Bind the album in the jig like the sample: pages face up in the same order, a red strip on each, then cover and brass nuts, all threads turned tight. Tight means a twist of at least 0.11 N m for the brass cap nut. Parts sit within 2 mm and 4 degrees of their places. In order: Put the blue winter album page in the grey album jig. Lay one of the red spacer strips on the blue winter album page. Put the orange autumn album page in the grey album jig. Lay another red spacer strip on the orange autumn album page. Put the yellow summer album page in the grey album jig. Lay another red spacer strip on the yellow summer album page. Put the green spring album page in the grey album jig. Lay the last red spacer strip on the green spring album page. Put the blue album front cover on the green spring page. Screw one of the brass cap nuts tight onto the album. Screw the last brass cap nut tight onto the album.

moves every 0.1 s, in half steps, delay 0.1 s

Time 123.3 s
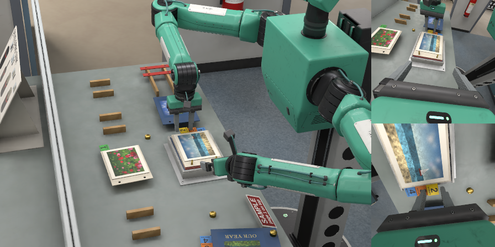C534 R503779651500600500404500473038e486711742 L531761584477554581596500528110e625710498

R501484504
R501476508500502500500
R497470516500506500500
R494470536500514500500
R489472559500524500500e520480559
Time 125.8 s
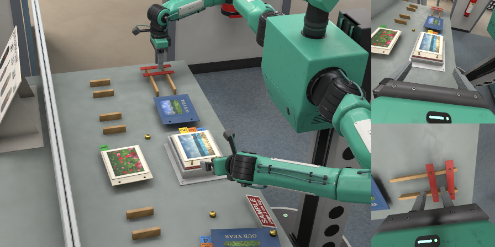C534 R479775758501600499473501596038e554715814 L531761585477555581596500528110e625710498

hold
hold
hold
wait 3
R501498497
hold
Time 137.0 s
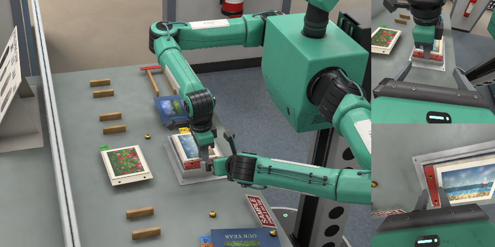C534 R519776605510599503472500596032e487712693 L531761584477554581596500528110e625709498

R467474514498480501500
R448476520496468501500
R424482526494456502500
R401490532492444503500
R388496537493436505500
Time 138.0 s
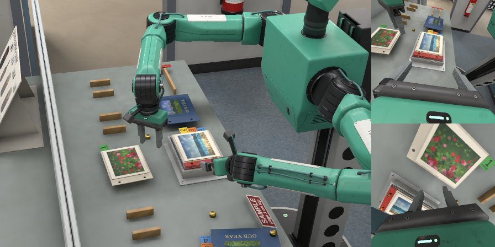C534 R471772621504600502406504533050e484712712 L531761584477554581596500528110e625710498

R382500539496432506500
R386500538496434506500
R399502533496440506500
R418504527498452505500
R443506520499466504500
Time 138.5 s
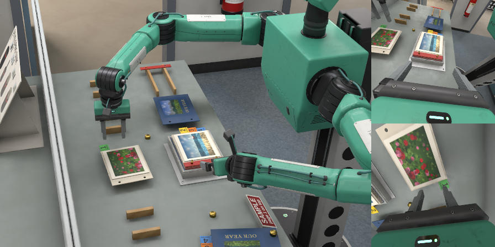C534 R445773629501600500402501482050e484713714 L531761584477554581596500528110e625710498

R466508512499478503500
R483508506499488503500
R495504504
R501502502500500500500
hold
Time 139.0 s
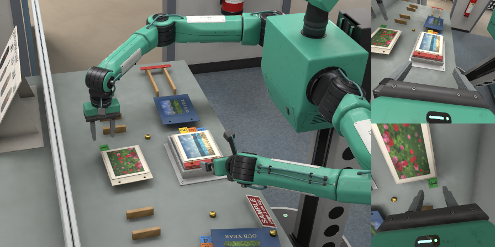C534 R438775631500600500405500468050e484714713 L531761584477554581596500528110e625710498

hold
hold
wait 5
R503506501
R504514501
R504524499
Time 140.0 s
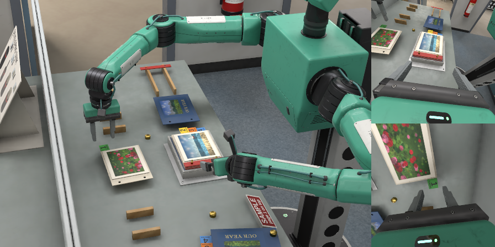C534 R438776631500600500405500468050e484715713 L531761584477554581596500528110e625710498

R503530497
R501532497
R503526501
R503516503
R501508504
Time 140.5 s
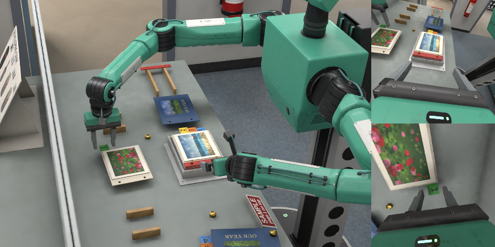C534 R438784630500600500405500468050e484719712 L531761584477554581596500528110e625710498

R501504502
hold
hold
R501498504500500500460
R501498504500500500460
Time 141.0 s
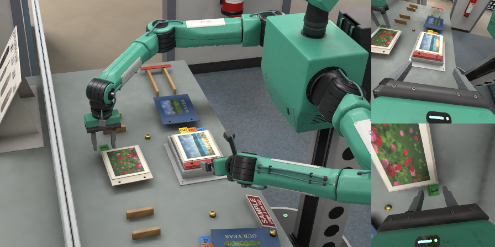C534 R438785630500600500405500468050e484719712 L531761584477554581596500528110e625710498

R501498504500500500460
R503498501500500500471
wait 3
R501492504
R501484504
R506474504
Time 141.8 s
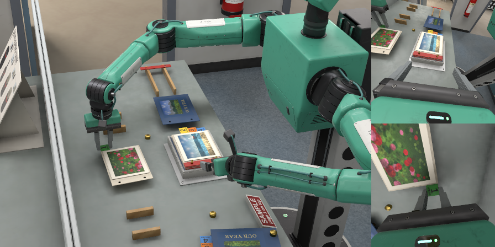C534 R438784630500600500405500468029e484719712 L531761584477554581596500528110e625710498

R513466506
R527460510
R546458516
R567462523e499476547 Le496498499
R585468530499502498500e500480555
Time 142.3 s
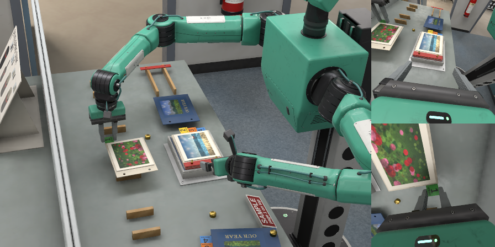C534 R443776632500600500405500468029e484715717 L531761584477554581596500528110e625710498

R601480535499504498500e503486558 Le494500500
R609488538
R611496539501502497500
R611496539
R611500538501502497500
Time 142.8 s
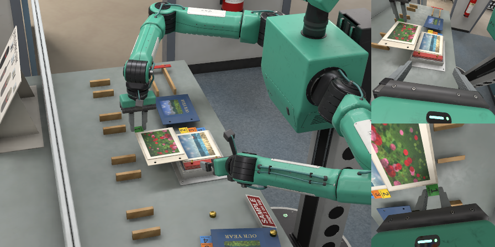C534 R468771640499600500405499470029e485711732 L531761584477554581596500528110e625710498

R604500536499504498500
R587502531
R567506523
R546508516
R527506510
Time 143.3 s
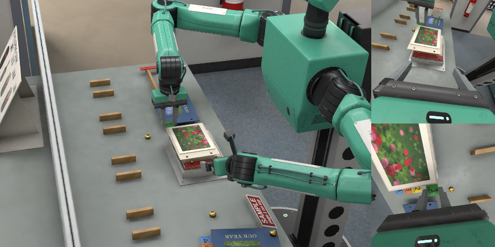C534 R492772648499600500404499472029e486711741 L531761584477554581596500528110e625710498

R513504506
R505502502
hold
R501500502
hold
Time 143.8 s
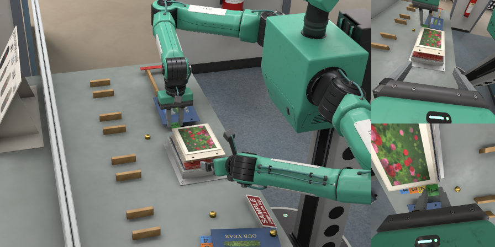C534 R496773649500600500404500472029e486712741 L531761584477554581596500528110e625710498

hold
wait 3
R501498502499502498500
R501500504
R501500504500502500500
R503500503
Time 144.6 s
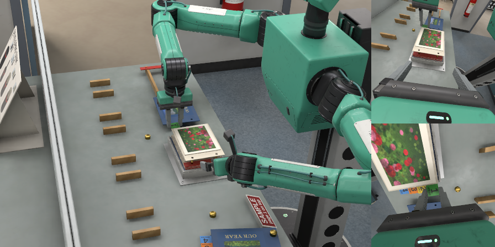C534 R496774649500600500404500473029e486712742 L531761584477554581596500528110e625710498

hold
hold
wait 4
R501500502
hold
R501504504
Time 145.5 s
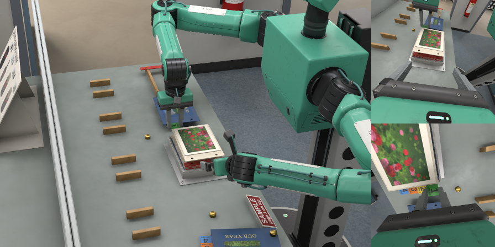C534 R496774649500600500404500473029e486712742 L531761584477554581596500528110e625710498

R501506504
R501510502
R503514501
R503516501
R503512501e498500501
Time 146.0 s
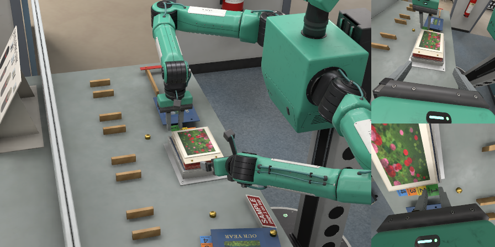C534 R496777649500600500404500473029e486714741 L531761584477554581596500528110e625710498

R501506502
hold
hold
hold
R503498503500500500510
R503498503500500500509
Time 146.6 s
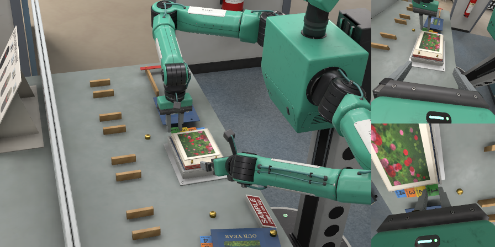C534 R496778649500600500404500473029e486714741 L531761584477554581596500528110e625710498

hold
hold
R501496502
R501490502
R500482506500502500500
R499474515500506500500
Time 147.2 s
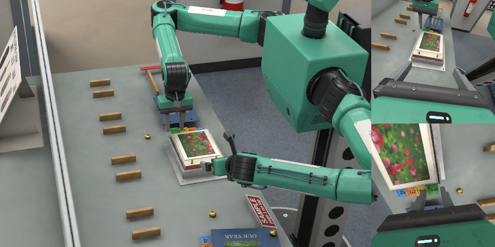C534 R496777649500600500404500474038e486713742 L531761584477554581596500528110e625710498

R497472533498512501500
R493472553498518501500
R489480578500526500500
R486488598500536500500
R483496614500542500500
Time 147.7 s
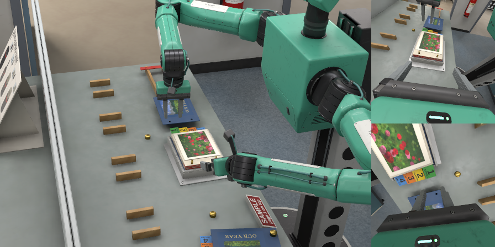C534 R493771665499600500400499494038e492711759 L531761584477554581596500528110e625710498

R481500621499544498500
R482502623501546497500e570498609
R482502623502546499500
R482500623500546500500
R480500624500546500500
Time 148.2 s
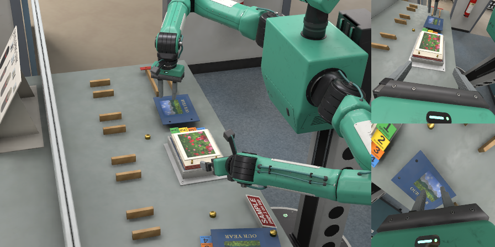C534 R488771694500600499405500531038e507711783 L531761585477554581596500528110e626711498

R480502624502544499500
R479502622502544499500e587500567
R479500622500546500500
R479500622501546502500
R482502623502546499500
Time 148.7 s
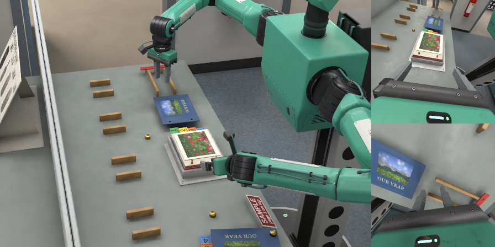C534 R482772727500600499426501567038e532713804 L531761585477554581596500528110e625709498

R479500622502546499500
R478500620500544500500
R480502617501542502500
R483504603501538502500
R487506583500532500500
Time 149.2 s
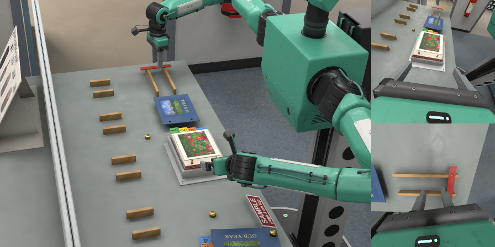C534 R477773762500600499462501592038e555714814 L531761585477555581596500528110e625710498

R491506558502522499500
R495508535502514499500
R498506518
R500504506
R503502501
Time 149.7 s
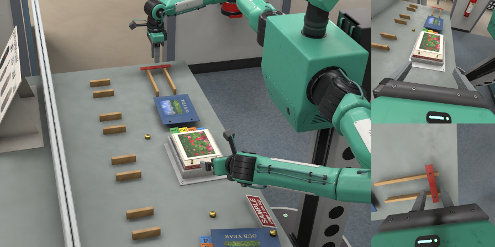C534 R475775771500600499473501596038e558714815 L531761585477555581596500528110e625710498

hold
hold
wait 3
R503498497
R502498495
hold
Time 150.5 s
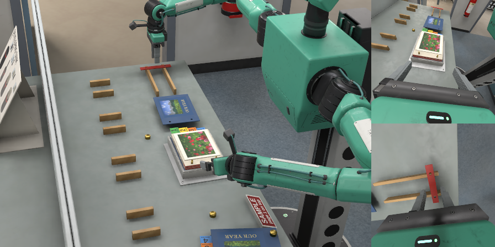C534 R475775771500600500473500596038e558714815 L531761585477555581596500528110e625710498

hold
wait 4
R502508499
R500518500
R500528500
R500532500
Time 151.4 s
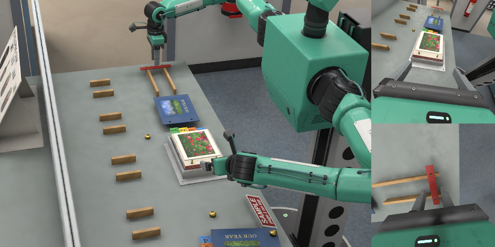C534 R475778771500600500473500596038e557714815 L531761585477555581596500528110e625710498

R502526499
R502516499
R502506499
hold
hold
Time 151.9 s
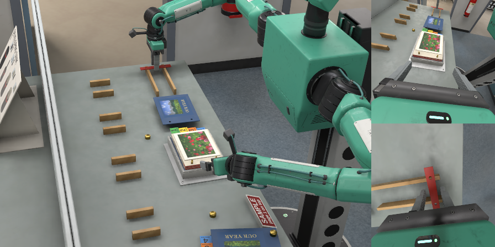C534 R475783771500600500473500596038e556714814 L531761585477555581596500528110e625710498

R502498499500502500462
hold
hold
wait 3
R503492501
R502484499
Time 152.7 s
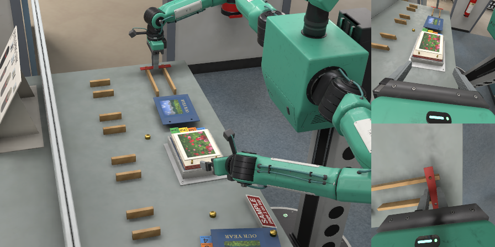C534 R475784771500600500473500596020e556714814 L531761585477555581596500528110e625710498

R504474494
R506468487
R511462471
R516462448
R524470424500498500500
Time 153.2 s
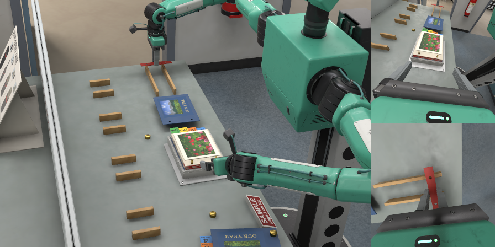C534 R476776766500600500473500596020e555714814 L531761585477555581596500528110e625710498

R528478405
R533486393
R534492386
R536496384e428494470 Le499500503
R535498382499500498500e423492461
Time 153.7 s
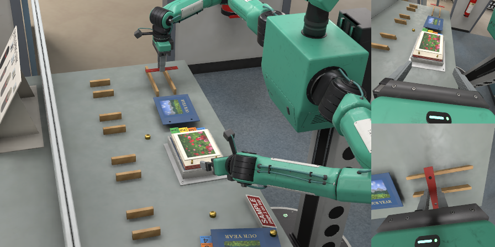C534 R482772742500600500473500596020e546714811 L531761585477555581596500528110e625710498

R536496384e416492453
R536500384e411496446
R536498384e405496434
R536498384e403496424
R534498384500500500500e404492415
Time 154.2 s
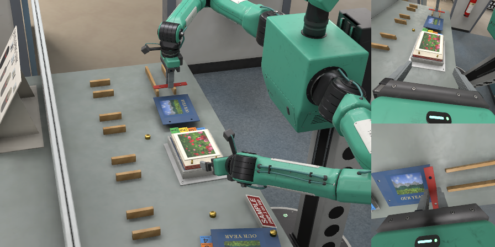C534 R492772708500600500473500596020e518712794 L531761585477555581596500528110e625709498

R534498386
R534496384
R534496384
R534500386e426496380
R534500386e436494376
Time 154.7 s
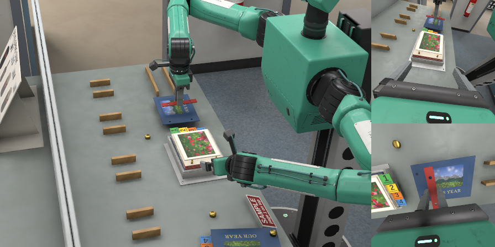C534 R500772679500600500473500596020e499711772 L531761585477555581596500528110e625711498

R532498385
R532498385
R532498385500500500500
R534500386
R534498386e485498367
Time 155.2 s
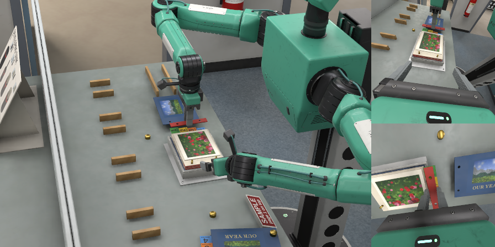C534 R509772645500600500473499596020e484711731 L531761584477554581596500528110e625710498

R532498385e495496370
R531498388
R531500394
R526500410
R520504429
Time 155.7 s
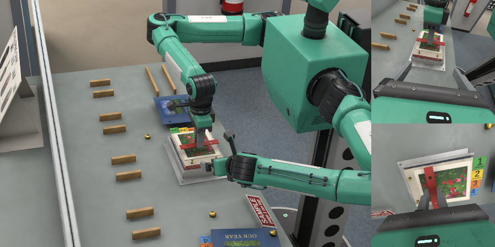C534 R517772617500600501473499596020e485711704 L531761584477554581596500528110e625710498

R512506456
R507506476
R503504490
hold
hold
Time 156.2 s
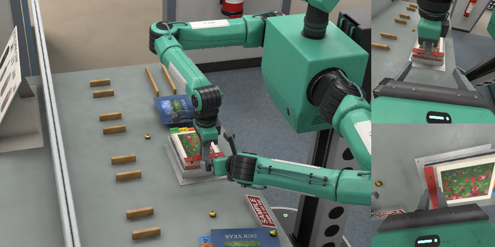C534 R520773605500600500473500596020e487712692 L531761584477554581596500528110e625710498

hold
hold
R501500504
R502500506
hold
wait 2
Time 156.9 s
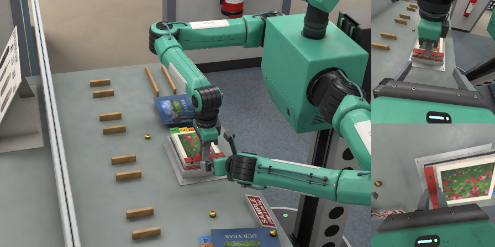C534 R520774605500600500473500596020e487712693 L531761584477554581596500528110e625710498

hold
hold
R501498504
hold
hold
R501498502
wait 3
R499500504
R499502504
R501504502
R501508502
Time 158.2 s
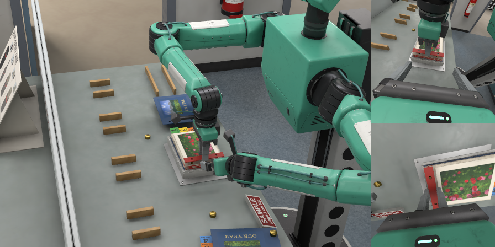C534 R519774606500600500473500596020e487713693 L531761584477554581596500528110e625710498

R501510502
R501508504
R503504503
hold
hold
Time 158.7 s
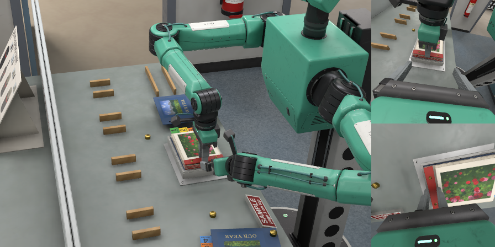C534 R519776606500600500473500596020e487714693 L531761584477554581596500528110e625710498

R501498502
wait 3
R503500501
R503502501
R501502502
R501502502
hold
hold
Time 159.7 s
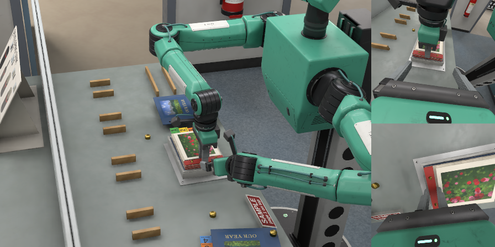C534 R519777605500600500473500596020e487714693 L531761584477554581596500528110e625710498

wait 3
R501500504500500500510
R501498504500500500509
hold
R501496502
R501492502
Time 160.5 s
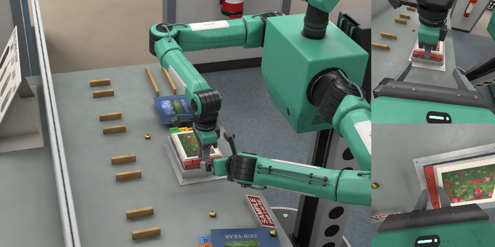C534 R519777606500600500473500596029e487714693 L531761584477554581596500528110e625710498

R501484504498500501540
R500478513496500499540
R497474527493500498540
R491472548486500496540
R485470567479500495530
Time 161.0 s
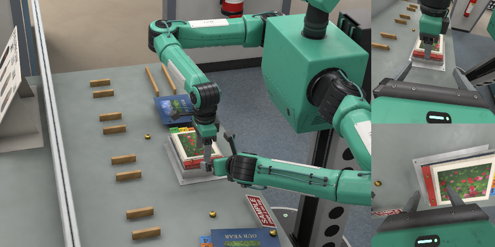C534 R519772609501600496473504596080e486713697 L531761584477554581596500528110e625710498

R480476588472500493500
R476482602467502490500
R477484610466502488500
R476484612464500489500e542532693
R475484610465500491500e562528690
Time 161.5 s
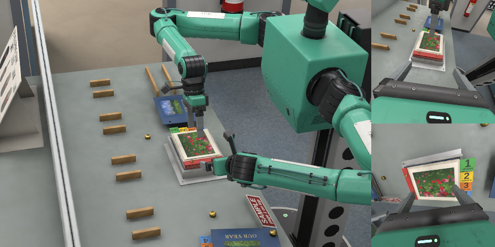C534 R512767634508595469475532591100e485718736 L531761585477554581596500528110e625710498

R475484610465502491500e584526685
R473482611464502489500e604522676
R471480612464502489500
R471482612465502491500
R471482612465502491500
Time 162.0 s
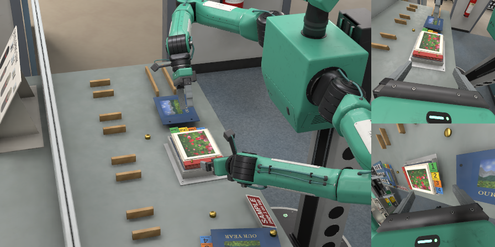C534 R505763663515579440480562576100e509724784 L531761585477554581596500528110e626710498

R469482612465502491500
R469482612465502491500
R470480614465500491500
R469480612465500491500
R472484607466500493500
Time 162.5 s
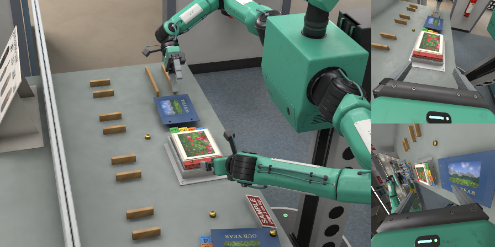C534 R497758694520554418487584553100e543719809 L531761585477554581596500528110e625710498

R475492598468502492500
R481504579475500494500
R487518560482500496500
R493532534489500498500
R498536518
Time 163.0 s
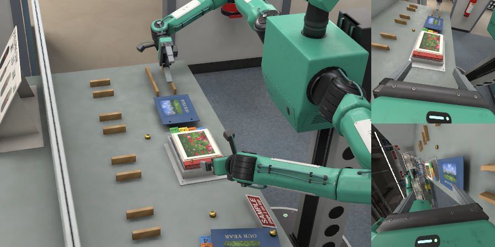C534 R491761716522531408492595530100e555713814 L531761585477555581596500528110e625710498

R500532506
R502526499500500500500
R501516497
R502506499
hold
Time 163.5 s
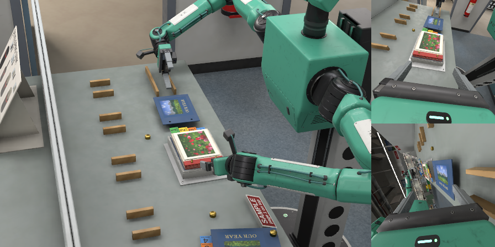C534 R491767717522531407493595530100e553715813 L531761585477555581596500528110e625710498

hold
hold
hold
R502500499
R503500497
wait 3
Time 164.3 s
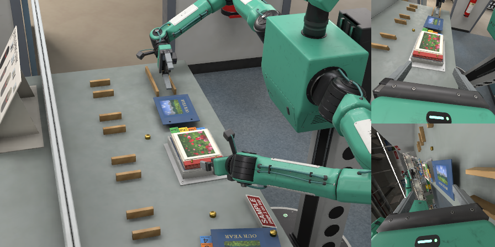C534 R491767716522531407493595530100e553715813 L531761585477555581596500528110e625710498

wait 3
R502504495
R504512486
R505522479500498500500
R504528475
R505526473500498500500
R508518474
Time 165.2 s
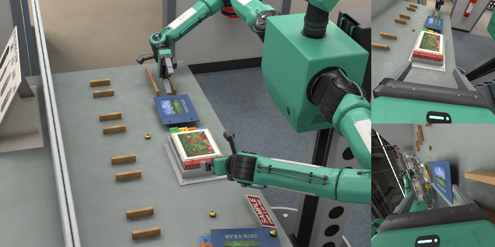C534 R492772712523531408492595530100e549718812 L531761585477555581596500528110e625710498

R508510474
R508506476
R508504480
R506502487
hold
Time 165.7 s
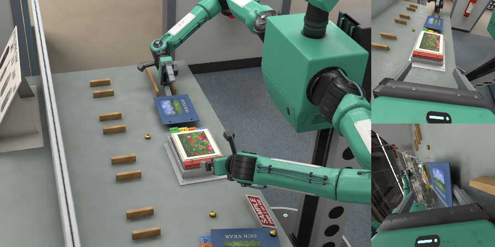C534 R493775706523531408492595530100e546720811 L531761585477555581596500528110e625710498

R501500497500500500480
hold
R501498502500500500463
hold
R501498504500500500480
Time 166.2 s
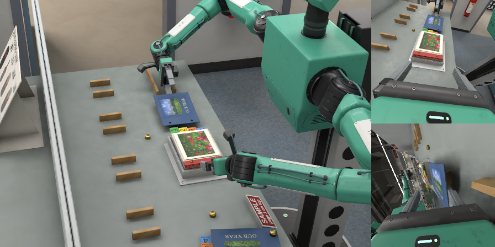C534 R493775705523531408493595530059e546720811 L531761585477555581596500528110e625710498

R501498504
R501498504500500500479
R501496504
R501496504500500500480
hold
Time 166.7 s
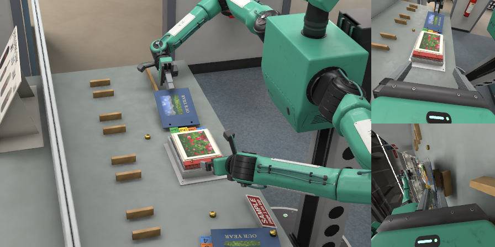C534 R493775706523531408493595530020e547720811 L531761585477555581596500528110e625710498

hold
R503498501
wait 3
R502494499498500501500
R502490499496500499500
R502484499494500500500
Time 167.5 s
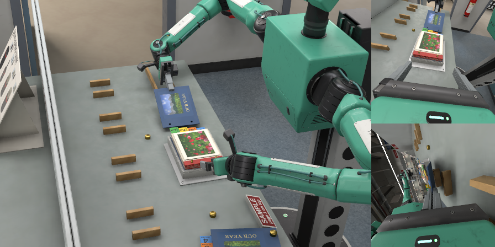C534 R493774707523530408492595529002e547720811 L531761585477555581596500528110e625710498

R502478499493498498500
R504472494490498497500
R507468485489498498500
R512466466490498497500
R515464446493498498500
